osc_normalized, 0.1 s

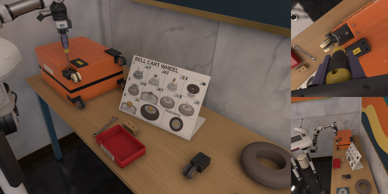R 746 92 344, 0 0 -100, 75 66 0, 33. Base. Camera -142 -635 745, 79 28 -55, 33 -94 0

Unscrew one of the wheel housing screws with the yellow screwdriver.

[-0.004, -0.003, 0.007, 0.002, 0.003, -0.253, 0.99, 0.000, 0.000, 0.000]
